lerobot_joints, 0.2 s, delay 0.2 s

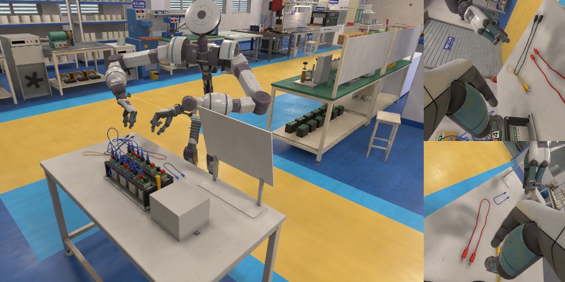R joints 47 78 -43 118 87 -41 -47, 588 -350 149, 29 -8 -96, 34 94 2, 10, tips 21 37 153, 24 79 155, 8 55 93. L joints 81 37 -75 108 60 -33 -41, 710 -88 201, 63 -25 -74, 18 97 -17, 8, tips 21 -38 153, 23 -78 155, 8 -54 93. Torso joints 494. Base. Camera 2153 636 920, -87 -23 -44, -27 96 3
{"right_j1.pos": 47.5, "right_j2.pos": 78.2, "right_j3.pos": -42.8, "right_j4.pos": 117.6, "right_j5.pos": 86.7, "right_j6.pos": -41.3, "right_j7.pos": -47.2, "right_grip.pos": 8, "right_thumb_x.pos": 21.4, "right_thumb_y.pos": 36.8, "right_thumb_z.pos": 153.0, "right_index_x.pos": 23.8, "right_index_y.pos": 78.9, "right_index_z.pos": 154.7, "right_middle_x.pos": 8.3, "right_middle_y.pos": 54.6, "right_middle_z.pos": 93.2, "left_j1.pos": 81.0, "left_j2.pos": 37.1, "left_j3.pos": -75.0, "left_j4.pos": 108.3, "left_j5.pos": 59.8, "left_j6.pos": -32.8, "left_j7.pos": -41.1, "left_grip.pos": 7, "left_thumb_x.pos": 21.1, "left_thumb_y.pos": -37.8, "left_thumb_z.pos": 152.8, "left_index_x.pos": 23.5, "left_index_y.pos": -78.2, "left_index_z.pos": 154.6, "left_middle_x.pos": 8.5, "left_middle_y.pos": -54.1, "left_middle_z.pos": 93.0, "t1.pos": 493.8, "forward.pos": 0.0, "left.pos": 0.0, "turn_left.pos": 0.0}

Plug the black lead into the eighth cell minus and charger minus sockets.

{"right_j1.pos": 45.4, "right_j2.pos": 78.0, "right_j3.pos": -42.7, "right_j4.pos": 107.5, "right_j5.pos": 108.9, "right_j6.pos": -54.6, "right_j7.pos": -68.7, "right_grip.pos": 8, "right_thumb_x.pos": 21.5, "right_thumb_y.pos": 36.8, "right_thumb_z.pos": 153.0, "right_index_x.pos": 23.7, "right_index_y.pos": 79.1, "right_index_z.pos": 154.7, "right_middle_x.pos": 8.3, "right_middle_y.pos": 54.5, "right_middle_z.pos": 93.2, "left_j1.pos": 81.0, "left_j2.pos": 37.1, "left_j3.pos": -75.0, "left_j4.pos": 108.3, "left_j5.pos": 59.8, "left_j6.pos": -32.8, "left_j7.pos": -41.1, "left_grip.pos": 6, "left_thumb_x.pos": 20.6, "left_thumb_y.pos": -37.7, "left_thumb_z.pos": 152.6, "left_index_x.pos": 23.5, "left_index_y.pos": -78.6, "left_index_z.pos": 154.5, "left_middle_x.pos": 8.4, "left_middle_y.pos": -54.4, "left_middle_z.pos": 92.7, "t1.pos": 493.8, "forward.pos": 0.0, "left.pos": 0.0, "turn_left.pos": 0.0}
